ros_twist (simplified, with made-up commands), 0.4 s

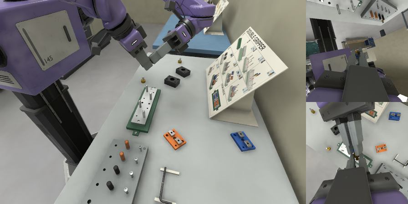R 468 -2 246, 35 35 -87, 71 -71 0, 14. L 488 19 258, -61 -61 -50, 44 -79 43, 13. Base. Camera 606 -409 471, -20 71 -68, 96 27 0

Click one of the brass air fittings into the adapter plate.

right_twist: {linear: {x: 0.000, y: 0.000, z: 0.000}, angular: {x: 0.00, y: 0.00, z: 0.00}}
right_gripper: {position: 0.027}
left_twist: {linear: {x: 0.000, y: 0.000, z: 0.000}, angular: {x: 0.00, y: 0.00, z: 0.00}}
left_gripper: {position: 0.000}
cmd_vel: {linear: {x: 0.000, y: 0.000}, angular: {z: 0.000}}
